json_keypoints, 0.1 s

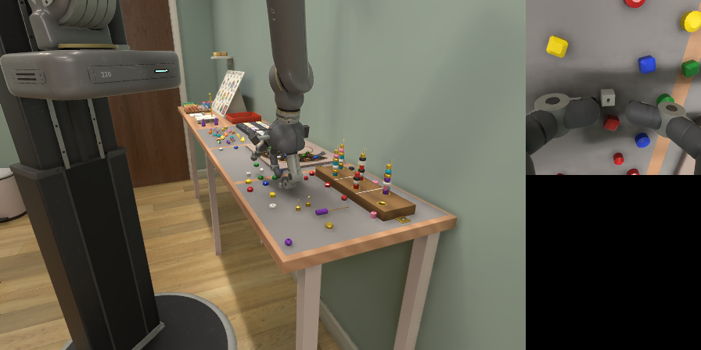R 335 312 824, -16 11 -98, -81 56 19, 21, tips 0 -24 158, 30 125 157, 0 20 160, -30 122 160. Base. Camera 693 -368 1138, -49 79 -36, 86 51 -3
{"arm": {"points": [353.8, 298.5, 941.4, 351.4, 300.4, 819.8, 318.6, 323.0, 827.6], "thumb": [0.0, -23.8, 157.8], "index": [30.3, 124.6, 156.8], "middle": [0.0, 20.2, 159.9], "ring": [-30.3, 121.5, 159.9]}, "base": [0.0, 0.0, 0.000]}

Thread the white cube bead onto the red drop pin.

{"arm": {"points": [354.3, 298.4, 934.3, 349.1, 302.2, 813.3, 322.0, 321.0, 819.7], "thumb": [0.0, -20.5, 158.0], "index": [30.3, 124.7, 156.7], "middle": [0.0, 15.3, 159.9], "ring": [-30.3, 124.4, 157.1]}, "base": [0.0, 0.0, 0.001]}
